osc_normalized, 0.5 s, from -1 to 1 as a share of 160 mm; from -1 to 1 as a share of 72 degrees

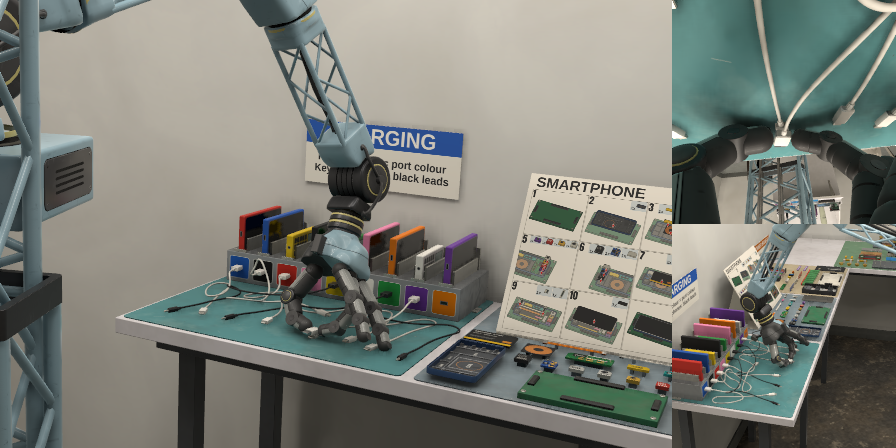R 541 -358 9, -45 18 -87, -50 -86 8, 17, tips 0 -23 158, 30 119 161, 0 17 160, -30 117 163. Camera -938 -542 495, 97 10 -20, 12 -99 5

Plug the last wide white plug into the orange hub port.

[0.000, 0.000, 0.000, 0.000, 0.000, 0.000, 0.81, 0.000, 0.015, 0.000, 0.000, -0.007, 0.005, 0.000, -0.008, 0.000, 0.000, 0.000, 0.000]
